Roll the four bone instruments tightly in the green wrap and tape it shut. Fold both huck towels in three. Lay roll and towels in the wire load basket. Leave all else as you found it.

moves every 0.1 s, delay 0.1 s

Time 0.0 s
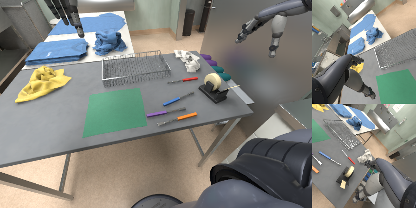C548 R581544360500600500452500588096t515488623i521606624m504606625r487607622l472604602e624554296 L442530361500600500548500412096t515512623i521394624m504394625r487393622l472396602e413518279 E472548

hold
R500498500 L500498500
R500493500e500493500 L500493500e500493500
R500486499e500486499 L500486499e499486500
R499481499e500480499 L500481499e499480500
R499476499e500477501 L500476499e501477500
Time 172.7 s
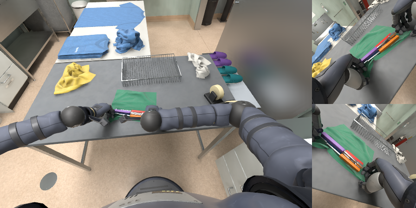C554 R493643333500600501503499600018t515530624i521564625m504563625r487564622l472565609e573594312 L442643335505600501473502404020t514471624i521437626m504436625r488435621l472434609e371574263 E494554

Ri500497500m500496500r500494500l500494500 Lt501495500i500506500m500505500l501506500
Rt500504500i500497500m500495500r500494500l500494500 Lt500496500i500506499m500505500r500505500l501506500
Rt500505500i500497501r500494500l500494500 Lt500496500i500506499m500505500r500505500l500505500
Rt500505500i500497501m500495500r500494499l501494500 Lt500496500i500506500m500505500r500505500l500505500
R501504502t500506499i500496500m500495500r500494499l501494500 Lt500496500m500505500r500505500l500505500
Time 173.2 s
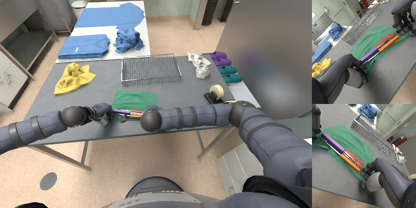C554 R493643333500600501503499600010t515532625i521560626m504556625r487554622l472556609e573594313 L442643335505600501473502404006t515466624i521446625m504444625r488443622l472443609e371574263 E494554

R501504502t500508499i500494499m500495500r500494500l500494500 L499504501t500495500i500505500m500505500r500505500l500506500
Ri500494500m500495500r500495500l500495500 Lt500495500i500506499m500505500r500505500l500506500
Rt500506500m500495500 Lt500495500m500505500r500505500
Rt500506500i500495500m500495500 Lt500494500m500505500r500505500
Rt500506500i500494499 Lt500493500
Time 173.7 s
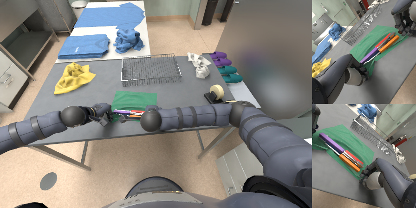C554 R493642333500600501503499600000t515538625i521554626m504549626r487547621l472549610e573594312 L442642335505600501473502404000t515462625i521451625m504451625r487451622l472450609e371574263 E494554

Rt500508499i500493498 Lt500492499
Rt500507498i500496499 L499504501t500492499i500501500
Rt500512496i499494498m501496498 Lt501491497i499503499m501503499
Rt501515494i499492497m501495497 Lt501487495i499506498m501504498
L499503500t501484495i499507497
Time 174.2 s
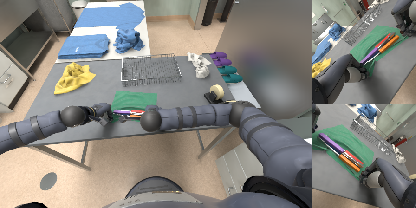C554 R493642333500600501503499600000t515538626i521551626m504549626r487547621l472549609e573594312 L442642335505600501473502404000t515460626i521452625m504452626r488453622l472451609e371574263 E494554

R501505501m500495498
hold
Rt501516495 L499504500
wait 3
L499505501
hold
hold
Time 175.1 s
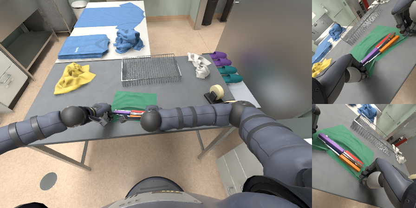C554 R493642333500600501503499600000t515538626i521551626m504548626r487547621l472549609e573594312 L442642335505600501473502404000t515458626i521451625m504452626r488453622l472451609e371574263 E494554

L499504500
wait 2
R501504501t501518494i499492497 L499503501t501483494i499509496m500505498
R501503501t502525490i499488495m501493496 L499502501499500501500t502476491i498513495m500507497
R501501501t502527489i499487494 L499500501t502474489i498514494
R501499501 L499498502
R501497501 L499496502
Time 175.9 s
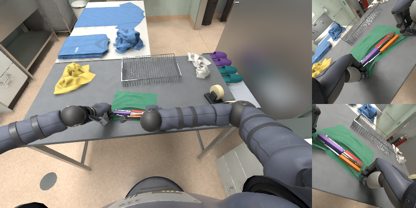C554 R493642333500600501503499600000t516540625i523551626m504547625r487547621l472549609e574594312 L442642335504600500473501404000t513455625i519448626m503454625r488453622l472451609e371574263 E494554

R501496500501501500500i496487495 L499496501
R501496500 L499496501m502505497
R501496500 L499496501500500501500
R501497500i499486494 L500497501
R500498500 L501498501
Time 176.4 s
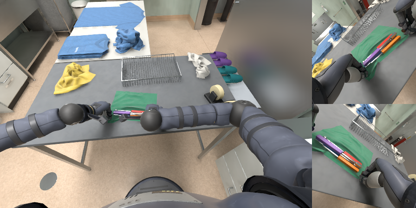C554 R494640333500600502504498600000t515541625i520552626m504547625r487547621l472549609e574593312 L441640335503600500473501404000t514455625i519448626m505454625r488453622l472451609e371573263 E494554

R500499500 L500499500
Lt501501500i502503499m499496500r500496500l500499500
Lt501502500i502502500l500497500
Lr500497500
Lt500499499i500503499
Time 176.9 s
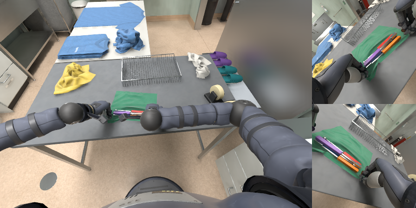C554 R494640333500600502504498600000t516542625i521553626m504547625r487547621l472549609e574593312 L441640335503600500473501404000t515457625i521447626m504452625r488450622l472450609e371573263 E494554

Lt501497499l500499500
hold
hold
hold
Lt501497499
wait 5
Li500499500
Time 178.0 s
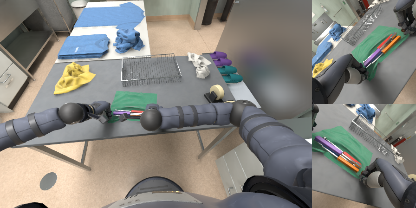C554 R494640333500600502504498600000t516542625i521553626m504547625r487547621l472549609e574593312 L441640335503600500473501404000t514459625i521450625m504450625r488449622l472447609e371573263 E494554

hold
hold
Li501499500
hold
hold
Lt501498499i500498501
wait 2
Lt501496499
Li500500499
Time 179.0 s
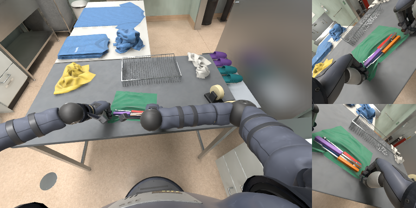C554 R494640333500600502504498600000t516542625i521553626m504547625r487547621l472549610e574593312 L441640335503600500473501404000t514459625i521449626m504450625r488449622l472447609e371573263 E494554

Lt501496499
hold
Lt501497499
hold
Lt501497499
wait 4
Li500498500
Lt501497499
hold
Li501498500
hold
hold
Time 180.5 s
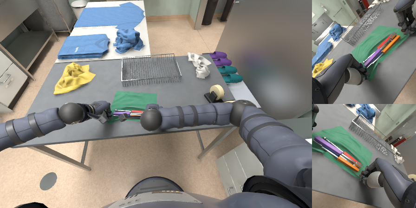C554 R494640333500600502504498600000t516542625i521553626m504547625r487547621l472549609e574593312 L441640335503600500473501404000t513460624i522451625m504450625r488449622l472447609e371573263 E494554

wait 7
R500499500 L500499501
R500498501 L500498502
R501497501 L500496503
R501496501 L500496503
R501496501 L500496503
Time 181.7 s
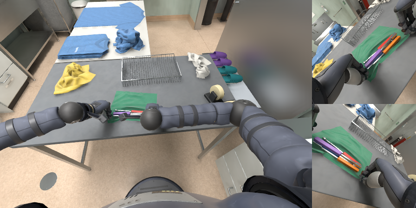C554 R494639333500600502504498600000t516542625i521553626m504547625r487547621l472549609e574593312 L441639336503600500473501404000t513460624i522451625m504450625r488449622l472447609e371572264 E494554

R500496501 L499496503501500499500
R500496502500499500500 L499496504
R500497502 L499496504
R501497503 L500496504
R501498503 L500498504
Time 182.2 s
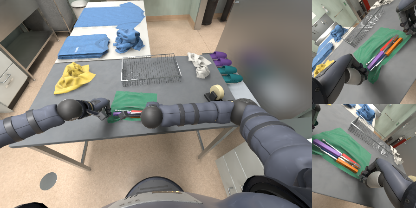C554 R494637334500600502503498600000t516542625i521553626m504547625r487547621l472549609e574592313 L441637338504600501473502404000t513460624i522451625m504450625r488449622l472447609e371572264 E494554

R501498503 L500498505
R500498503 L500498505
R500498504 L500499504
R500498503 L500499504
R501499502 L500499504
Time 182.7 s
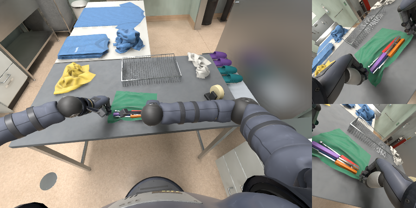C554 R494636336500600502503498600000t516542625i521553626m504547625r487547621l472549609e574591313 L441636341504600501473502404000t513460624i522451625m504450625r488449622l472447609e372572266 E494554

hold
R500500501 L501499501
L501499500
hold
hold
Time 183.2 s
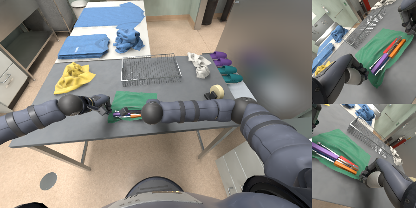C554 R494636337500600502503498600000t516542625i521553626m504547625r487547621l472549609e574591314 L441636342504600501473502404000t513460624i522451625m504450625r488449622l472447609e372572266 E494554

hold
hold
hold
hold
hold
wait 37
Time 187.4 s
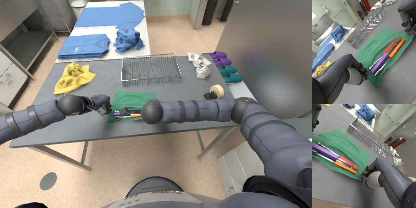C554 R494636337500600502503498600000t516542625i521553626m504547625r487547621l472549609e574591314 L441636342504600501473502404000t513460624i522451625m504450625r488449622l472447609e372572266 E494554

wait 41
L500500498t501498499i501497501r500499500l500499500
R500500499 L500499497500499500500t501504499i501492501m500494500r500494500l499494500
L500499495500498500500t501512500i501485501m500490500r500489500l500491500
L499499494500498501500t500515500i501485500m500485500r500485500l500488500
L499499493500498501500t500512500i499485500m500488500l500491500
